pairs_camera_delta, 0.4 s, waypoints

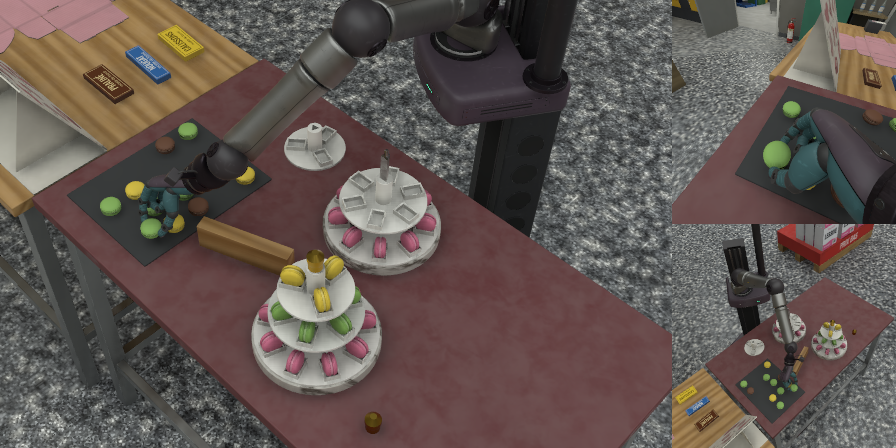R -363 0 1844, -34 84 42, -74 -51 43, 22, tips 15 20 124, 15 71 125, 6 44 71, -10 40 63, -21 39 57. Base. Camera 1439, 1 -66 -75

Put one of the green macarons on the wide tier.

position x=+51 y=-42 z=-49 rotation rx=+10.6 ry=+0.8 rz=-11.5 grip=-15 thumb thumb_x=+1 thumb_y=+12 thumb_z=-2 index index_x=+1 index_y=-11 index_z=-2 middle middle_x=+0 middle_y=+0 middle_z=-5 ring ring_x=+0 ring_y=+0 ring_z=-5 little little_x=+0 little_y=+0 little_z=-3 | base forward=+0 left=+0 turn_left=+0.0
